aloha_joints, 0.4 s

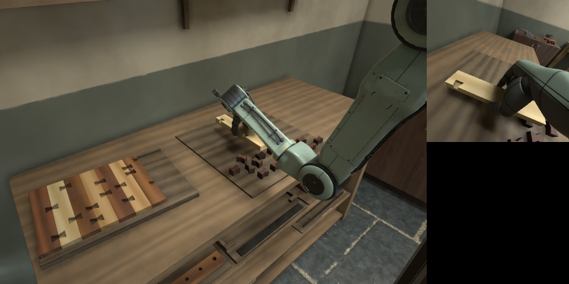R joints 8 9 103 -40 -93 91, 578 -206 83, 33 -10 -94, -20 -98 3, 27, tips 20 25 149, 19 88 150, 8 53 76, -13 51 67. Torso joints 675. Base. Camera 38 557 649, 56 -61 -56, -74 -67 0
[0.138, 0.157, 1.797, -0.699, -1.621, 1.587, 0.23, 0.020, 0.025, 0.149, 0.019, 0.088, 0.150, 0.008, 0.053, 0.076, -0.013, 0.051, 0.067, 0.675, 0.000, 0.000, 0.000]

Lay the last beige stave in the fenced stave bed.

[-0.119, 0.236, 1.693, -0.764, -1.774, 1.794, 0.10, 0.022, 0.048, 0.144, 0.023, 0.065, 0.145, 0.008, 0.053, 0.077, -0.013, 0.051, 0.067, 0.676, 0.000, 0.000, 0.000]
